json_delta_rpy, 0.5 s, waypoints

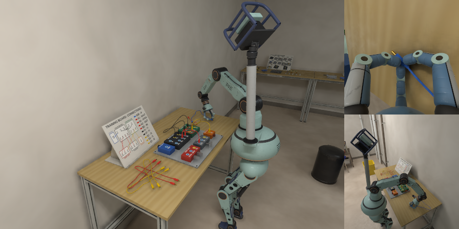R 354 -259 831, -50 23 -83, 75 -36 -56, 8, tips 0 -11 130, 12 5 132, -12 5 132. Base. Camera -302 1486 1661, 49 -78 -39, -85 -53 0

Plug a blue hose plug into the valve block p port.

{"arm": {"position": {"x": 0.1, "y": 0.0, "z": 49.7}, "rotation": {"roll": 0.0, "pitch": 0.1, "yaw": 0.0}, "grip": 0.00, "thumb": {"thumb_x": 0.0, "thumb_y": 0.7, "thumb_z": -0.4}, "index": {"index_x": -8.0, "index_y": -2.0, "index_z": -4.0}, "middle": {"middle_x": 8.0, "middle_y": -2.0, "middle_z": -4.0}}, "base": {"forward": 0.0, "left": 0.1, "turn_left": 0.0}}
